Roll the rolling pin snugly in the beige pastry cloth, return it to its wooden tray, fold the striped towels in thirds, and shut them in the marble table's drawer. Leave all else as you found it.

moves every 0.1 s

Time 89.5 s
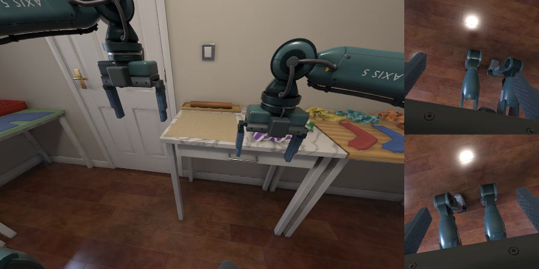C532 R539558320500600501599500483110e602514281 L460538332499600500599501484110e401497288 E509532

hold
R500498500 L500498500
R500492500e500492500 L500492500e500492500
R500485500e500484500 L500485500e500484500
R500478500e500479500 L500478500e500479500
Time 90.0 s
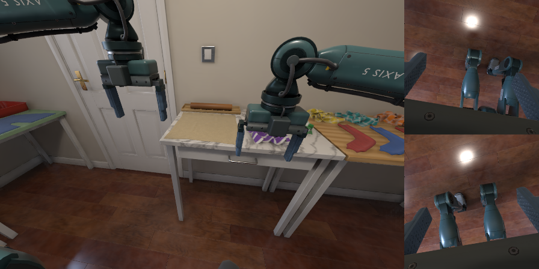C532 R539558320500600501599500483110e602515281 L460537332499600500599501484110e401497288 E509532

R500474500e499477500 L500474500e501478500
R500474500e499477500 L500474500e501478500
R500477500e500478500 L500478500e500478500
R500479500e500478500 L500479500e500478500
R500479500e500478500 L500479500e500478500
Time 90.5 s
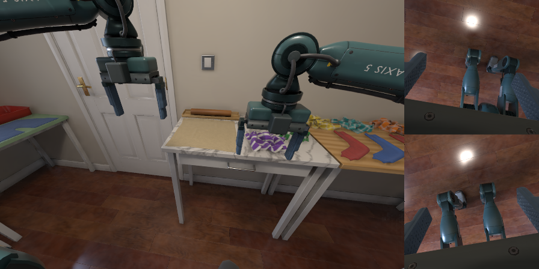C532 R539557320500600501599500483110e602515281 L460536332499600500599501484110e401497288 E509532

R500479500e500479500 L500479500e500479500
R500480500e500480500 L500480500e500479500
R500480500e500480500 L500480500e500479500
R500480500e500479500 L500480500e500479500
R500483500e501480500 L500483500e499480500
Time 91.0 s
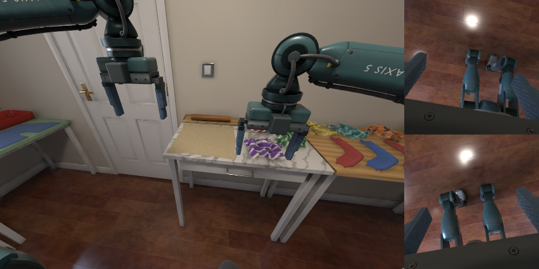C532 R539557320500600501599500483110e602515281 L460536332499600500599501484110e401497288 E509532

R500490500e501486501 L500490500e498485501
hold
hold
hold
hold
